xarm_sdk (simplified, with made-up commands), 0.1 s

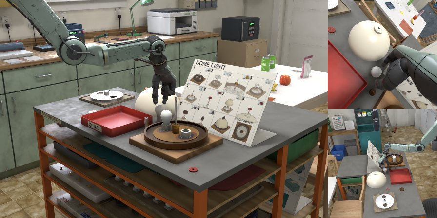R 682 107 100, -19 -17 -97, 75 61 -26, 35, tips 20 19 149, 20 93 150, 8 52 89, -13 48 79. Base. Camera 147 -1456 606, 32 90 -31, 94 -34 -1
arm.set_servo_cartesian([681.5, 107.4, 100.2, -165.0, 0.9, 129.0])
arm.set_gripper_position(258)
arm.move_thumb(19.9, 18.7, 148.8)
arm.move_index(19.6, 93.0, 150.1)
arm.move_middle(8.2, 52.4, 89.2)
arm.move_ring(-13.3, 48.4, 79.4)
base.move(0.0, 0.0, 0.0)

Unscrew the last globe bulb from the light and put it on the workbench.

arm.set_servo_cartesian([677.7, 90.0, 117.3, -163.7, 4.2, 123.1])
arm.set_gripper_position(260)
arm.move_thumb(20.0, 18.7, 148.8)
arm.move_index(19.6, 92.8, 150.1)
arm.move_middle(8.2, 52.4, 89.3)
arm.move_ring(-13.3, 48.4, 79.5)
